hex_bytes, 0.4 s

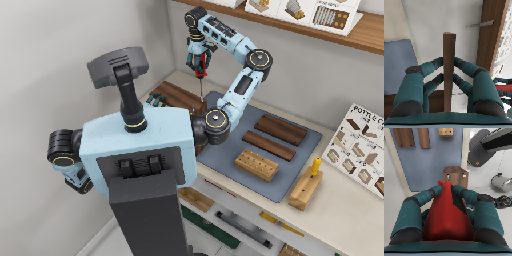R -29 803 1163, 1 100 -1, -61 -1 -79, 16, tips 18 -16 129, 19 16 130, -19 18 130, -19 -18 129. L -221 991 1199, 57 -4 82, 5 -99 -9, 8, tips 19 13 130, 19 -12 130, -19 -12 130, -19 12 130. Base. Camera 1291, -6 71 71, 100 8 0

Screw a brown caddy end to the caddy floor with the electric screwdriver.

800800800800800800FD77F38027F2800800800800800800800800800800800800800800800FFF800800800800800800800800800800800800800800800
